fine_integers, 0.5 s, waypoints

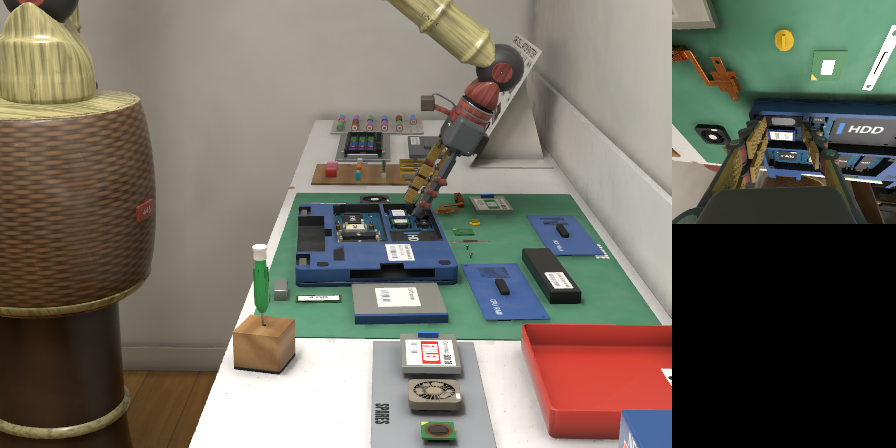R 656 192 46, -48 -3 -88, 26 -96 -12, 50. Base. Camera 939 -1522 511, -24 93 -28, 97 25 -1
65635,19199,4609,-29660,-4464,7673,5016,0,0,0

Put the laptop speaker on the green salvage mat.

65660,19332,7270,-29679,-4461,7637,4265,-1,1,1
